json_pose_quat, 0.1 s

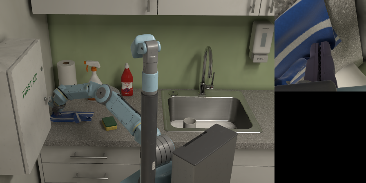R 860 -5 936, 50 0 -87, 79 41 45, 1. Base. Camera -704 869 1957, 64 -62 -45, -70 -71 0
{"arm": {"position": [0.860, -0.005, 0.936], "rotation": [0.216, 0.527, 0.810, 0.138], "gripper": 0.001}, "base": [0.000, 0.000, 0.000]}

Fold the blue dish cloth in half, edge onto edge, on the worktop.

{"arm": {"position": [0.860, -0.005, 0.937], "rotation": [0.217, 0.527, 0.810, 0.139], "gripper": 0.000}}
